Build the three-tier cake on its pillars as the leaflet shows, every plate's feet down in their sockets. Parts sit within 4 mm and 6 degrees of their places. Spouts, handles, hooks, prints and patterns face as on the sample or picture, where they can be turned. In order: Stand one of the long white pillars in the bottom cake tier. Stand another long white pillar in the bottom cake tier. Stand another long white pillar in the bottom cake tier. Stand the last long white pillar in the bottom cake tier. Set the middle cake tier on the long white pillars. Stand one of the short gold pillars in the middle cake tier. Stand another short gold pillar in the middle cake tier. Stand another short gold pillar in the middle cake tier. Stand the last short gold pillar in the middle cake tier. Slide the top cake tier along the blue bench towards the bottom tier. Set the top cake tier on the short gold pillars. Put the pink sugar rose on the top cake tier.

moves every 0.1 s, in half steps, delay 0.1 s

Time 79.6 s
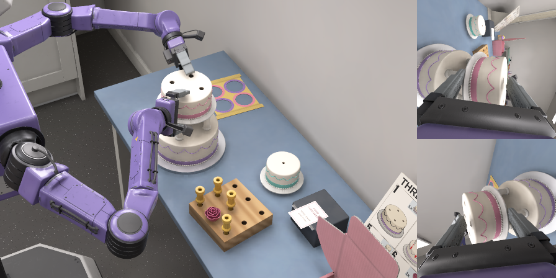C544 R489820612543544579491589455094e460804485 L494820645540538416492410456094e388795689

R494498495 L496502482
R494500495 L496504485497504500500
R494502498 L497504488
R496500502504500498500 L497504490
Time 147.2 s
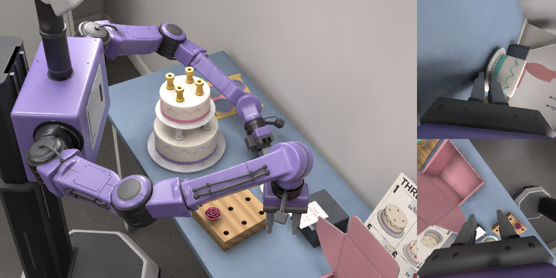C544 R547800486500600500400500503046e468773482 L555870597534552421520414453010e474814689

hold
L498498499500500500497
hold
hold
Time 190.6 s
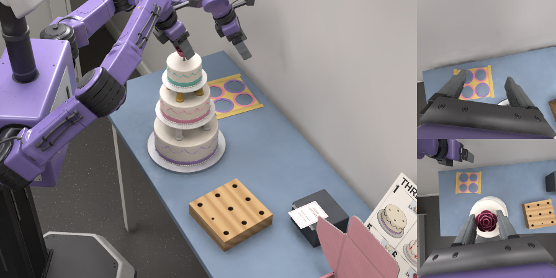C544 R490782629535591524557500418045e445743537 L536817682547588506512500401086e434785709

hold
R500518500
hold
hold
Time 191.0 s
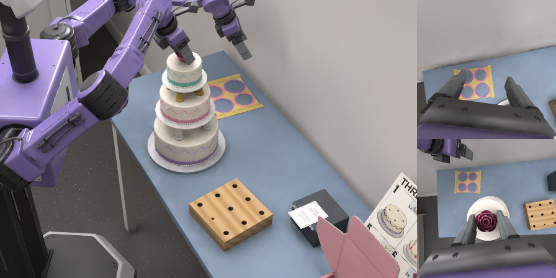C544 R490786629535591524557500418045e446744536 L536817682547588506512500401086e434785709

hold
R498502499499500502525
R498500499
R500498500
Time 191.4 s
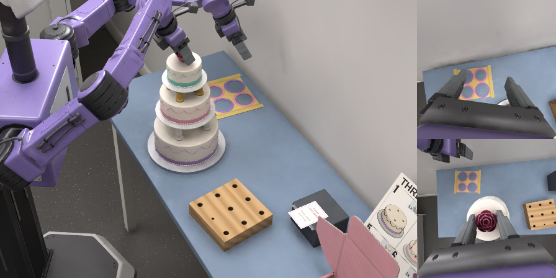C544 R490787629535591523557499418060e446744536 L536817682547588506512500401086e434785709

R500492500
R500482500
R498470499
R498444499
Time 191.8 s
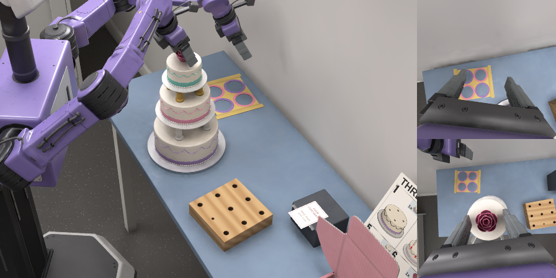C544 R490785629534591523557499418070e446744536 L536817682547588506512500401086e434785709

R496422495500500500514
R482416481
R465424463
R443446439
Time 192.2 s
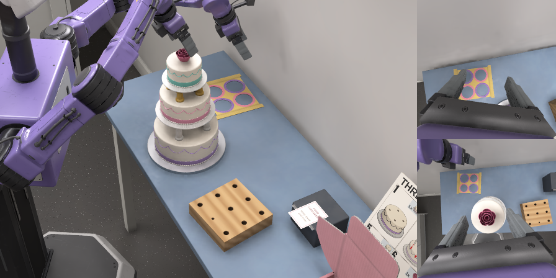C544 R489774628534591523557499418084e443741537 L536818682547588506512500401086e434785709

R430468424
R429484421
R436494429
R450496447
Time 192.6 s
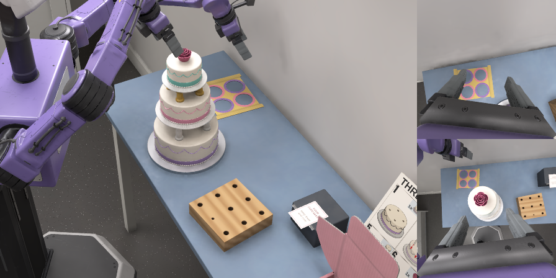C544 R478768617535591524557499418084e440736526 L536817682547588506512500401086e434785709

R465500463
R480500480
hold
hold
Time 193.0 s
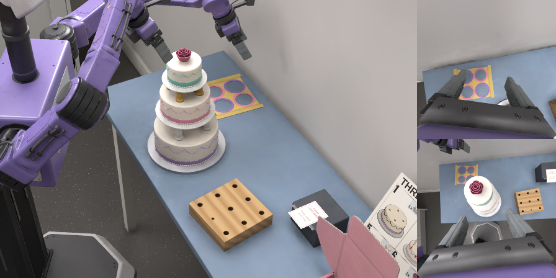C544 R473768611535591523557499418084e438734517 L536817682547588506512500401086e434785709

hold
hold
hold
hold
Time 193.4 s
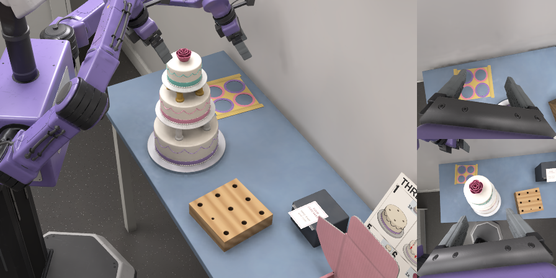C544 R473768611534591523557499418084e438734517 L536817682547588506512500401086e434785709

hold
hold
hold
hold
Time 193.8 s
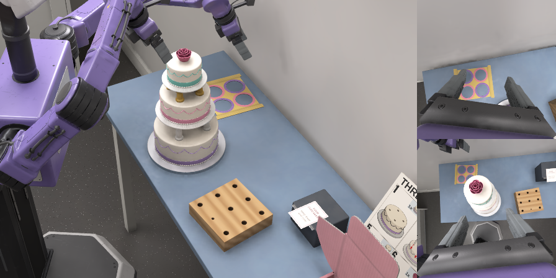C544 R473768611534591523557499418084e438734517 L536817682547588506512500401086e434785709

done
